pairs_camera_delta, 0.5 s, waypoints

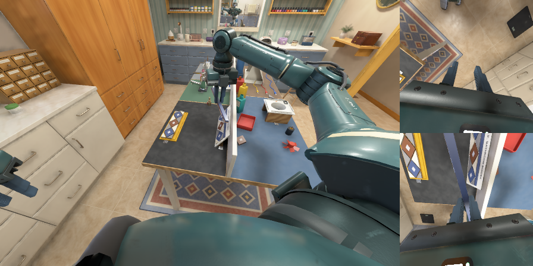R 80 -140 563, 1 72 69, 99 -10 9, 14. L -431 148 314, 0 72 69, -91 29 -31, 39. Base. Camera 1406, 0 -72 -69

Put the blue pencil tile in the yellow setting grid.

R: position x=+0 y=+0 z=+0 grip=-14 | L: position x=+0 y=+0 z=+0 | base forward=+81 left=+77 turn_left=-5.1
